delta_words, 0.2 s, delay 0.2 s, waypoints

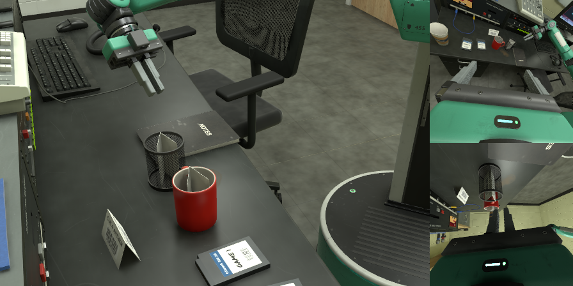R -141 468 937, 46 67 -58, 75 6 66, 12. L 379 247 727, -83 55 4, -14 -28 95, 110. Camera 1385, -2 54 84, 100 4 0

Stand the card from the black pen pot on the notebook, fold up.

R left 13 down 20 near 26 tipaway 1 cw 3 tipright 4 L right 1 tipaway 0
